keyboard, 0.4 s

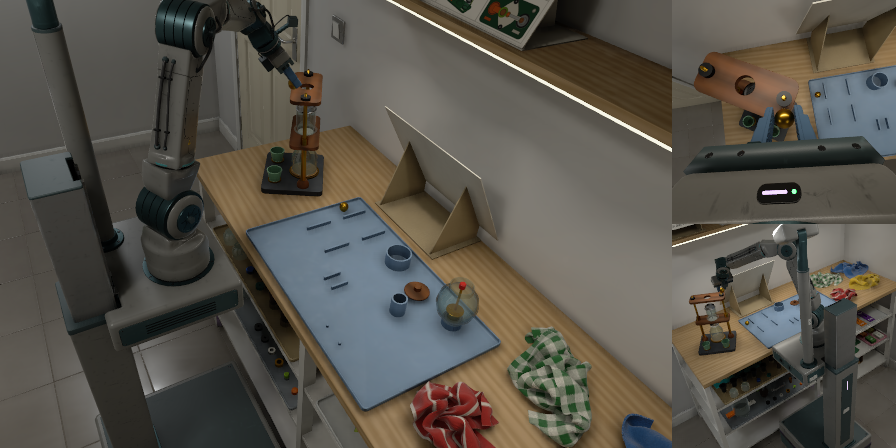R -76 635 1418, 51 83 24, 42 0 -91, 28. Base. Camera 1024, 4 63 78, 100 -7 0

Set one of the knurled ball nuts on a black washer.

> d17 f6 w8 x5
